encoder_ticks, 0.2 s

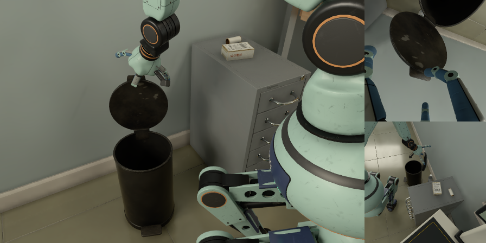R joints 36 35 121 0 -21 -54, 415 -352 548, 39 -42 -82, 89 40 22, 123, tips 0 -102 134, 5 3 143, -86 50 136. Torso joints 9. Camera 226 451 1005, 4 -79 -61, -100 -5 0
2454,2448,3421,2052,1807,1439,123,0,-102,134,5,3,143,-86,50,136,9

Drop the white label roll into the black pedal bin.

2461,2360,3449,2048,1909,1460,105,0,-68,147,38,21,147,-59,34,147,9
